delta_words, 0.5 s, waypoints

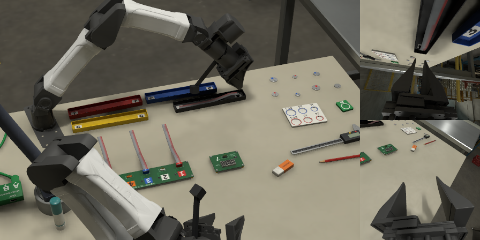R 88 1031 848, 61 42 67, 79 -43 -45, 75. L 157 1099 1412, 64 75 19, -28 -1 96, 20. Camera 1149, -1 66 75, 100 1 0

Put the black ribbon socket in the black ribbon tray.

R right 0 L left 24 up 55 near 6 tipaway 0 open 55
